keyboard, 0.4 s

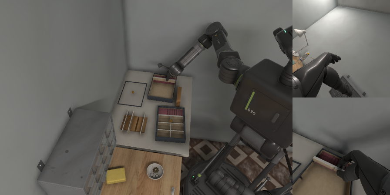R 146 1020 1173, -22 97 9, 24 -4 97, 3, tips 15 37 124, 24 55 126, 6 55 125, -10 43 56, -22 41 51. L 190 595 241, -85 -15 50, 42 36 83, 96, tips 15 12 123, 21 -106 124, 4 -106 125, -13 -107 122, -28 -104 102. Camera 1075, 0 72 70, 100 0 0

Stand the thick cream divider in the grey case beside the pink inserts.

R> f2 w2 x3
